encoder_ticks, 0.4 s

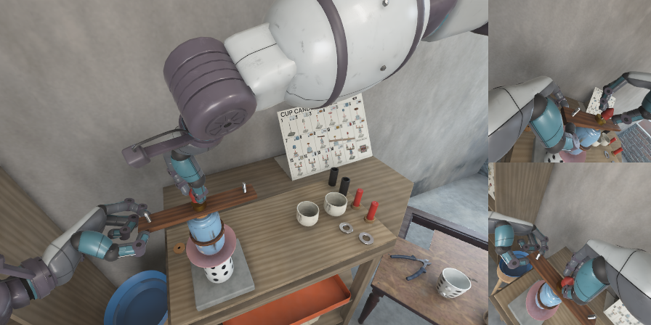R joints 120 24 -104 104 64 -74 83, 717 62 353, 1 -2 -100, 100 5 1, 20, tips 21 37 153, 34 77 155, 9 78 154. L joints 47 31 -11 88 94 -70 22, 749 166 291, -25 -89 -37, -96 27 0, 21, tips 24 -30 133, 25 -87 136, 9 -56 78. Torso joints 534. Camera 374 142 652, 69 -41 -59, -57 -81 -10
3419,2326,870,3233,2781,1211,2990,20,21,37,153,34,77,155,9,78,154,2582,2398,1921,3050,3122,1256,2295,21,24,-30,133,25,-87,136,9,-56,78,534

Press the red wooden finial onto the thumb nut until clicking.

3419,2326,870,3233,2781,1211,2990,17,21,39,152,33,76,154,9,77,154,2590,2404,1926,3038,3131,1244,2289,30,24,-21,136,24,-94,136,9,-55,82,534
